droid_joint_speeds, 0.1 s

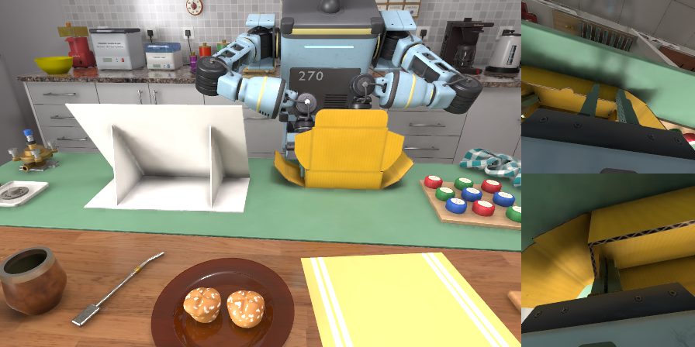R joints 104 28 -104 113 39 -76 95, 505 -84 23, 51 3 -86, -3 100 2, 2. L joints 91 30 -84 126 53 -98 93, 401 89 56, 25 1 -97, -3 100 0, 31. Torso joints 400. Base. Camera 1360 -161 442, -89 -6 -44, -7 100 0

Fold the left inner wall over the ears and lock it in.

[0.00, -0.01, 0.00, 0.00, 0.00, 0.00, 0.00, 0.97, 0.14, 0.18, 0.19, 0.25, 0.10, -0.09, -0.01, 0.72, 0.000, 0.000, 0.000, 0.00]
